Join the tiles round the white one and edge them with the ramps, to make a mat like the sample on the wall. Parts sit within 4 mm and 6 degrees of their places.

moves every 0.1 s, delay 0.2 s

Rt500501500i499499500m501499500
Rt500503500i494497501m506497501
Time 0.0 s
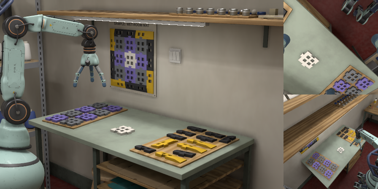C514 R436609760500600500413499549142t500418647i571541647m429541647e357538723

Rt500521506i478488506m522488506
Rt500532507i478488505m522488505
Rt500532506i478487504m522487504
Rt500536500i478487501m522487501
Rt500538493i479487499m521487499
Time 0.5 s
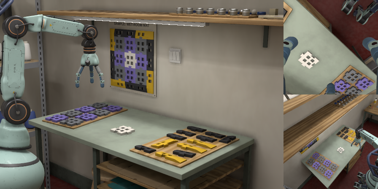C514 R436609760500600500413499549102t500442653i552530652m448530652e357538723

Rt500538487i479488497m521488497
Rt500536482i482490496m518490496
Rt500532477i487492495m513492495
Rt500527475
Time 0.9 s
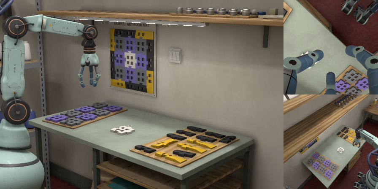C514 R436609760500600500413499549034t500488645i527516651m473516651e357538723

Rt500522476
Rt500516480
Rt500508484i499500500m501500500
R499501502500501500500t500503490
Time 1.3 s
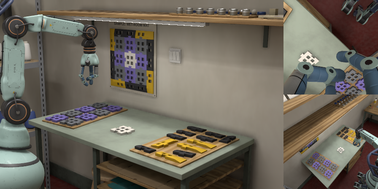C514 R436609760500600500413499549026t500523616i517510647m483510647e357538723

R496504506500503500500t500500495
R493507510500505501500t500499495
R491508514501506501500
R488511519501508501500
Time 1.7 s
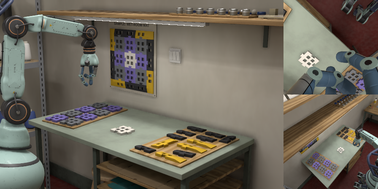C514 R435611762499600500414499551028t500528603i517510647m483510647e358538723

R485515524501511501500t500500499
R481519530502514501500
R477521536502517501500
R475523538502518502500t500500501
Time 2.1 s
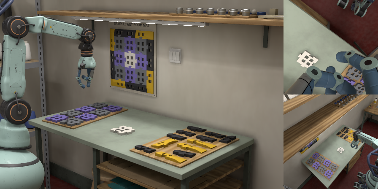C514 R429616771498600501423498563028t500527599i517510647m483510647e359538722

R475523539503518502500
R475524539503518502500t500501502
R475523539503518501500t500501502
R475524539503518501500t500501502
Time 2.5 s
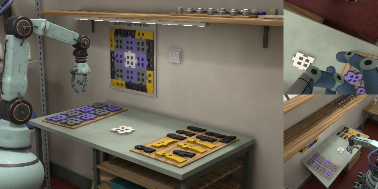C514 R418626788497600504442495582028t500528600i517510647m483510647e363539725

R475523539503518502500
R475523539503518502500
R475523539503518501500
R475523539503518500500
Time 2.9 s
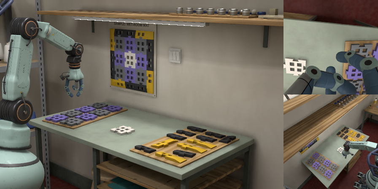C514 R407637805497600508467492594029t500529602i517510647m483510647e367541733

R475523539504518501500
R476523539504518501500
R476522539503518500500
R475523540503518500500
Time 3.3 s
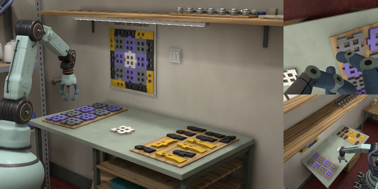C514 R396647822499599512494488599029t500529602i517510647m483510647e370545744

R475523540504518500500
R475523540504518500500
R475523540503518500500
R475523540503518500500
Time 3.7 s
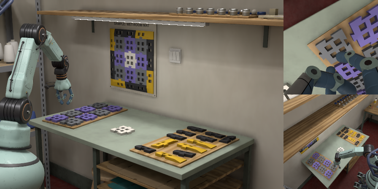C514 R385658840504599515521485596029t500529602i517510647m483510647e369552758

R475524540503518499500
R478521534502516499500
R482518528502513500500
R488514521502509500500
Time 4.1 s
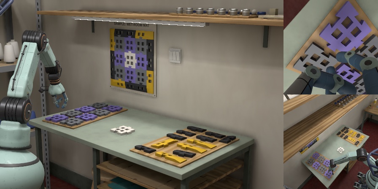C514 R374668857509598516546482587029t500529602i517510647m483510647e364562774

R492511513502506499500
R496507506501504499500
R499503502
hold
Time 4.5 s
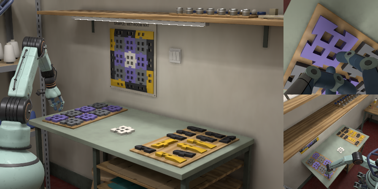C514 R369674865512598516557480579029t500529602i517510647m483510647e362568780

hold
R500501500
R502508502
R504515504501500501500
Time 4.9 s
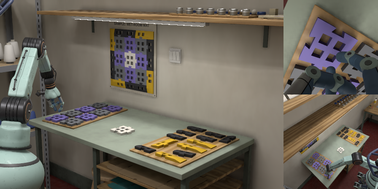C514 R369674865513598516558479579029t500529602i517510647m483510647e362568780

R504516505501501501500
R503514504
R501513502
R500512500
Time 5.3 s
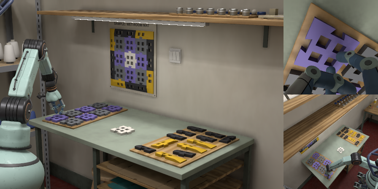C514 R371680867512598517559479578029t500529602i517510647m483510647e363572783

R500509500
R500507500
hold
hold
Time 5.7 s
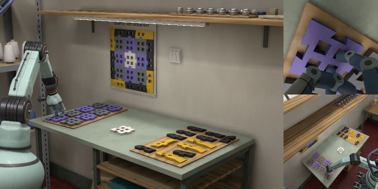C514 R371685867512598517559479578029t500529602i517510647m483510647e363574784

hold
Ri494496500m506496500
hold
hold
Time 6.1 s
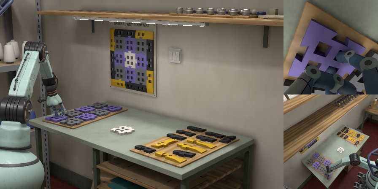C514 R371685867512598517559479578028t500529602i516509647m484509647e363574784

Ri494497499m506497499
Ri491496498m509496498
Ri488496496m512496496
Ri486495495m514495495
Ri484496492m516496492
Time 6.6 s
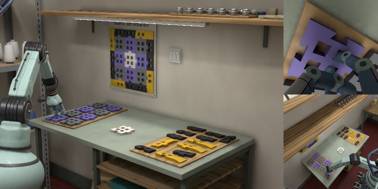C514 R371685867512598517559479578022t500529602i513506648m487506648e363574784

Rm517497491
hold
hold
hold
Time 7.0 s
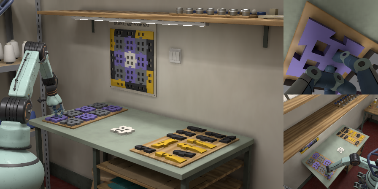C514 R371685867512598517559479578021t500529602i512504648m488505648e363574784

R500496500
R501490500
R503484499
R506481496
R513479489500501500500
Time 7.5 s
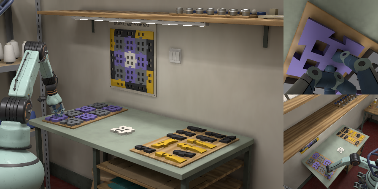C514 R371682867512598517559479578020t500529602i513504648m488505647e363572783

R521479483
R530479477499502500500
R536480472499502500500
R538482470499502500500
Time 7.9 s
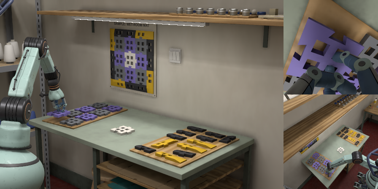C514 R378674861512598517559479578021t500529602i513504648m488505647e367564775

R539484469499503500500
R540487469499503500500
R540489469499502500500
R540491468499502500500
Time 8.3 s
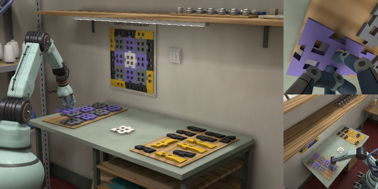C514 R395666848512598516563480575021t500529602i513504648m488505647e372557765

R540493468499502500500
R541494468499503500500
R541495469499503500500
R541497468499502500500
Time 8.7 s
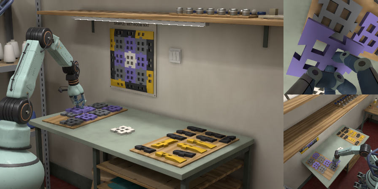C514 R413662834512598515565481574021t500529602i513504648m488505647e377552756

R540498468499502500500
R541499468499503500500
R541501468
R541502468499502500500
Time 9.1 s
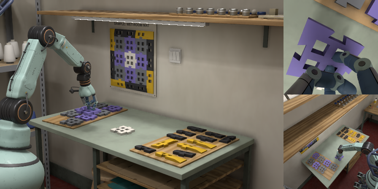C514 R431661820512598514568482571021t500529602i513504648m488505647e382551751

R541503468499503500500
R541506468499503500500
R539508470499502499500
R533508474499502499500
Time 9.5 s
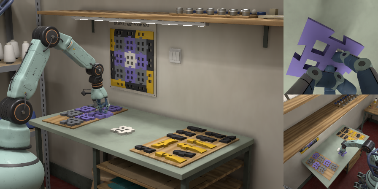C514 R449662805511598513570483569020t500529602i513504648m488505647e389552748

R525508480
R517508487
R511507492500501500500
R505503496
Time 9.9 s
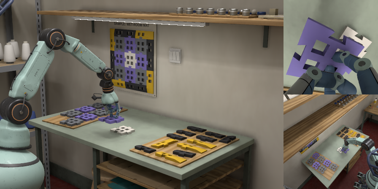C514 R463666795512599512572483567021t500529602i513504648m488505647e395555748

hold
hold
hold
R496507502
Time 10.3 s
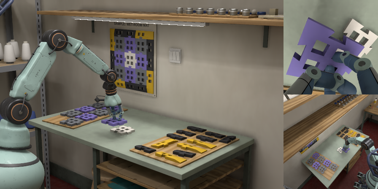C514 R465667793512599512572483567020t500529602i513504648m488505647e396556748

R491515504500501500500
R487521506501501500500
R485524506502501500500
R487522506
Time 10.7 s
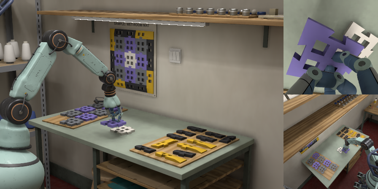C514 R462672795512598512573483566021t500529602i513504648m488505647e396557750

R490517505501501499500
R493511503
R495507502501501500500
R498506500
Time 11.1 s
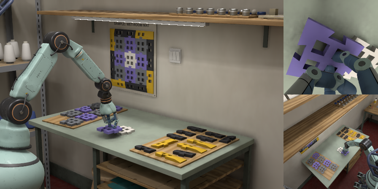C514 R457681797513598514574481565021t500529602i513504648m488505647e397558752

R500506500
R500506500
R500507500
R500506500
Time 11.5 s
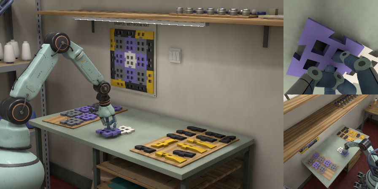C514 R456684797513598515574481564020t500529602i513504648m488505647e398560753

R500505500
R500504500
R500504500
hold
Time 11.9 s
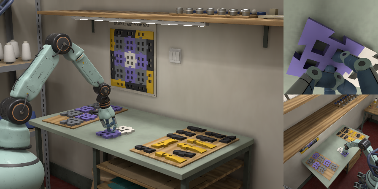C514 R456686797513598514574481564021t500529602i513504648m488505647e399561754

hold
hold
Ri506504500m492505500
Rt500499499i509505500m492505499
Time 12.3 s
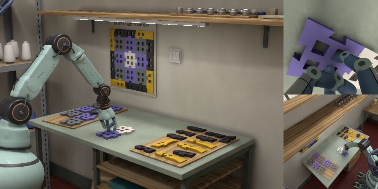C514 R456687797513598515574481564020t500529602i513504648m488505647e399561754

Rt500499498i508505499m492505499
Ri507504500m493504500
Ri501502500m498502501
Ri498501500m500501501
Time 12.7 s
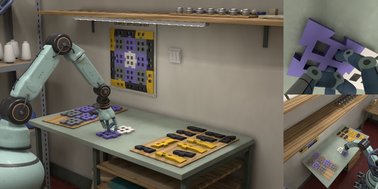C514 R456687797513598515574481564031t500528601i520508647m481509646e399561754

Rt500500501i496500501m502501502
Rt500501502m503500502
Ri499499500m503499502
Rm501499500
Ri501500499m500500498
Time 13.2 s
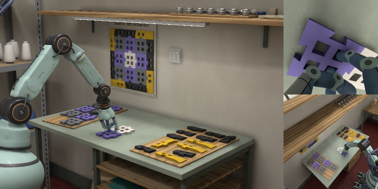C514 R456687797513598515574481564030t500528602i517510648m482511648e399561754

Rm499500498
Ri501501500
R500496500
R500491500
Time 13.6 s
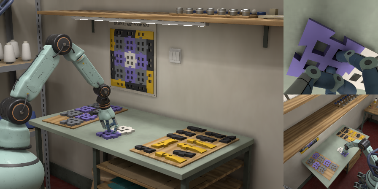C514 R456687797513598515574481564030t500529602i518509647m483510647e399561754

R499486501i500501500
R497482503500499500500
R491479508500496500500
R485477514500494500500
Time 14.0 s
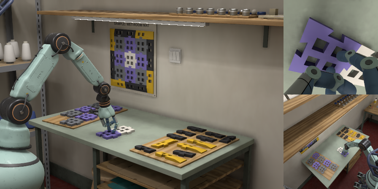C514 R456682798513598515574481564030t500529602i518510647m482510647e397558752

R477477521499493500500
R472477526499492499500
R469480529500491499500
R468484530500491500500
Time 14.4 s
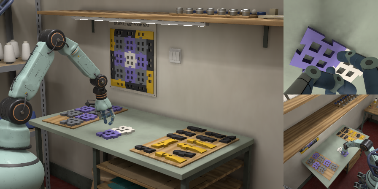C514 R448672805512598515568481571031t500529602i518510647m482510647e389554751

R468488532500491500500
R466491533500491500500
R466494532501491500500
R466496532501491500500
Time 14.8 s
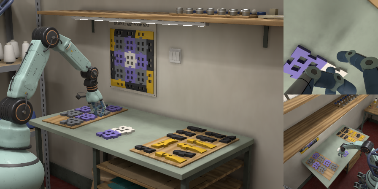C514 R434666819511598516557480580031t500529602i518510647m482510647e383552753

R466500532500491500500
R467503532500491500500
R472506527501493500500
R477507521501494500500
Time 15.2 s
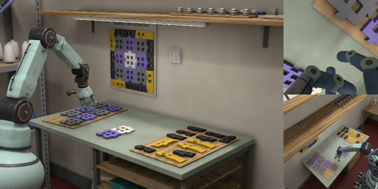C514 R418665833510598517546480587031t500529602i518510647m482510647e379554758

R485508513500495500500
R492507508500497500500
R497505504
hold
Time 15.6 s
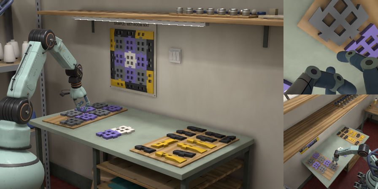C514 R410668841509598518538480590031t500529602i518510647m482510647e378557763

hold
hold
hold
B502503498
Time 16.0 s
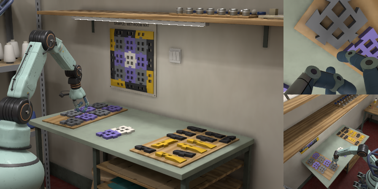C514 R409669842508598519538480590030t500529602i518510647m482510647e378557763

B505508494
R499500501 B508514489
B511520485
B514525482
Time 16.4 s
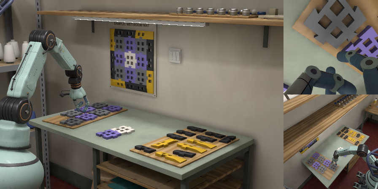C514 R410669844509598519539479590031t500529602i518510647m482510647e377557766

B516528479
B518531477
B520533475
B521534474
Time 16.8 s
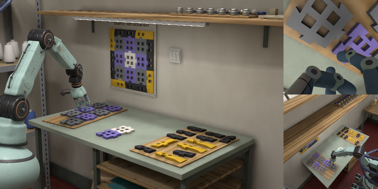C514 R410669852510598518545479587031t500529602i518510647m482510647e372557777

B520535474
B519534475
B519532476
B517529478
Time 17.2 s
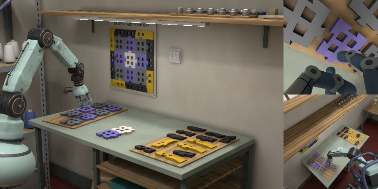C514 R412669864511598517552480583031t500529602i518510647m482510647e368557791

B515525480
B512521484
B509516488
B506510492
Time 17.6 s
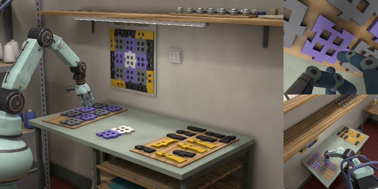C514 R414669872512598516557480580031t500529602i518510647m482510647e366557802

B503504496
hold
hold
hold
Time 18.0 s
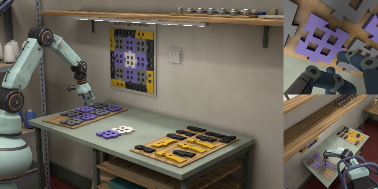C514 R415669874512598516558480579030t500529602i518510647m482510647e366557805

hold
hold
hold
R500503500
R499508500
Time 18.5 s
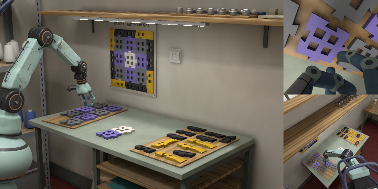C514 R415669873512598516558480579031t500529602i518510647m482510647e366557804

R499512500
R499513499
R498513499
R498511499
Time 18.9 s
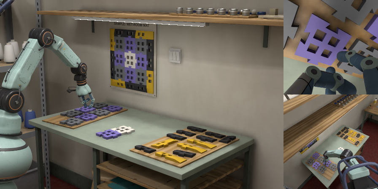C514 R414672873513598516558480579031t500529602i518510647m482510647e367558806

hold
R500501500
hold
hold
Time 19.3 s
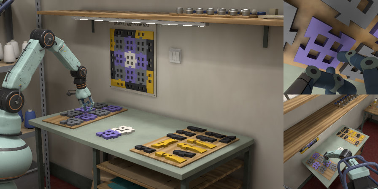C514 R414676873513598516558480579031t500529602i518510647m482510647e367559807

R501506500501500500500
R501512500
R501513499
R501511499
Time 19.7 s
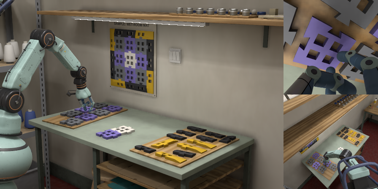C514 R414678873513598517558479579031t500529602i518510647m482510647e368560808

R501510500
R500510500
R500509500
R500507500
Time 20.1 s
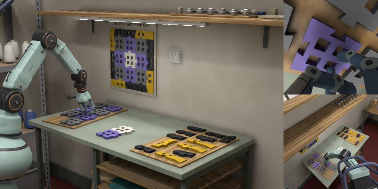C514 R415683873513598517558479579031t500529602i518510647m482510647e370562810

R500504500
hold
Rm499501500
hold
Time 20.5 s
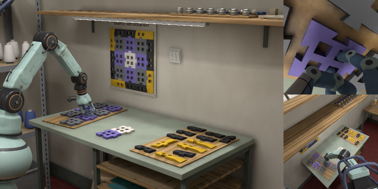C514 R415685873513598517558479579031t500529602i518510647m482510647e370563811

Ri492495500m508496500
hold
hold
Ri495497499m505497499
R500500500500501501500i492497497m508496497
